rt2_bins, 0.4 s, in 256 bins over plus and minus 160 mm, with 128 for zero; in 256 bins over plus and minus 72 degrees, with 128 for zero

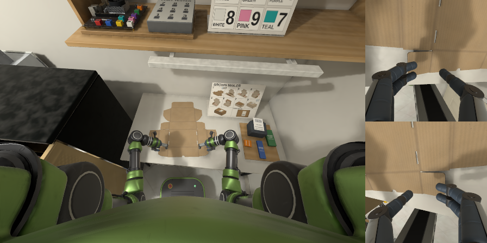R 377 -162 75, 0 28 -96, 1 -96 -28, 46, tips 0 -36 145, 12 27 145, -12 27 145. L 375 153 75, 0 -27 -96, 0 -96 27, 44, tips 0 35 145, 12 -26 145, -12 -26 145. Base. Head 0 60. Camera 98 0 949, 50 0 -87, 0 -100 0

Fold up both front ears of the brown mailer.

0 128 117 100 128 128 128 149 128 128 128 128 135 129 128 135 129 128 139 100 128 128 128 150 128 128 128 128 121 129 128 121 129 128 128 128 128 128
